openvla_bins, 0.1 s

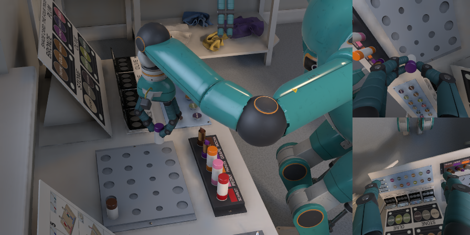R 124 -262 1282, 0 80 60, 0 60 -80, 126, tips 0 -75 146, 12 74 147, -12 74 147. L -42 25 1157, 3 81 59, -94 -17 28, 15, tips 0 18 145, 12 -14 146, -12 -16 146. Camera 816, 0 -80 -60

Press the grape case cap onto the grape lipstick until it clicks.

128 128 128 128 128 128 255 128 128 128 128 128 128 128 128 128 146 125 125 128 128 128 1 128 128 128 128 128 128 128 128 128
